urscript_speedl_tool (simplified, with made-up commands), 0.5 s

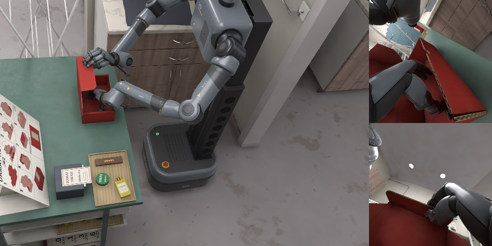R -163 1352 1251, -76 15 -63, -16 -99 -4, 0, tips 17 38 123, 24 52 124, 6 52 125, -13 52 123. L -115 1560 1190, -35 93 -6, 27 4 -96, 79, tips 16 1 124, 28 -95 125, 6 -95 125, -17 -94 121. Base. Camera 1580, 16 79 59, 98 -20 0

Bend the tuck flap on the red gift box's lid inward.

right: speedl(in_tool([0.002, -0.025, 0.003, 0.00, 0.00, 0.00]), a=5)
right: rq_move(253)
right: set_thumb([-0.008, -0.056, 0.024])
right: set_index([0.002, 0.038, 0.016])
right: set_middle([0.000, 0.024, 0.010])
right: set_ring([-0.001, 0.023, 0.007])
left: speedl(in_tool([0.000, 0.000, 0.000, 0.00, 0.00, 0.00]), a=5)
left: rq_move(83)
left: set_thumb([0.000, 0.000, -0.002])
left: set_index([0.000, 0.000, 0.000])
left: set_middle([0.000, 0.000, 0.000])
left: set_ring([0.000, 0.000, 0.000])
set_base([0.000, 0.000, 0.000])
